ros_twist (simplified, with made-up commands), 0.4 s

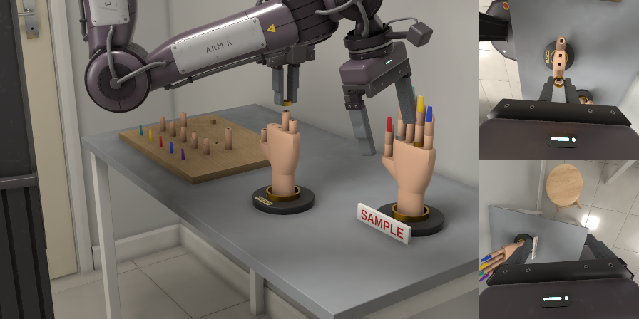R 449 -368 1024, 23 -8 -97, -85 -51 -16, 110. L 439 26 980, 0 1 -100, 97 25 0, 22. Base. Camera -64 -1261 1346, 28 90 -34, 95 -31 -2

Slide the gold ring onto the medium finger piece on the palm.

right_twist: {linear: {x: 0.000, y: 0.001, z: 0.000}, angular: {x: 0.00, y: 0.00, z: 0.00}}
right_gripper: {position: 0.110}
left_twist: {linear: {x: -0.001, y: -0.008, z: -0.006}, angular: {x: 0.00, y: 0.00, z: 0.00}}
left_gripper: {position: 0.000}
cmd_vel: {linear: {x: 0.000, y: 0.000}, angular: {z: 0.000}}
